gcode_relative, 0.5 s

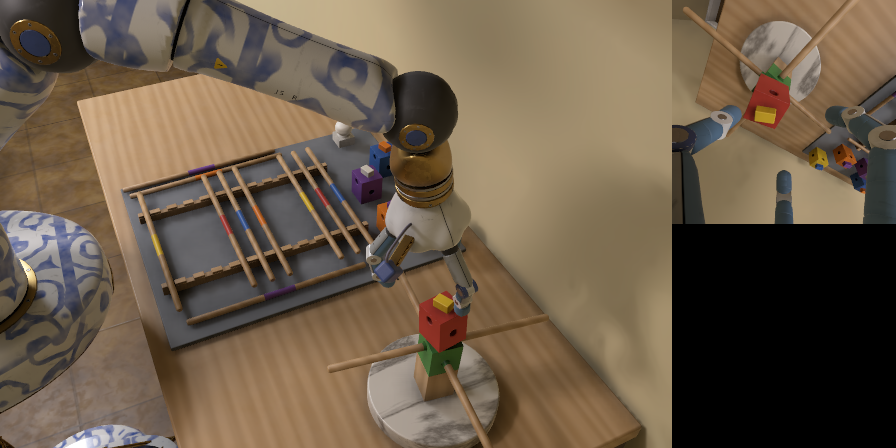R 593 -260 220, 19 2 -98, -9 100 0, 94, tips 0 -56 146, 47 27 146, -47 27 147. Base. Camera 272 -706 807, 29 67 -68, 92 -40 0

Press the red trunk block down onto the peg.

G91 G1 X0.7 Y15.7 Z4.2 A3.6 B0.1 C-2.2 S94.5
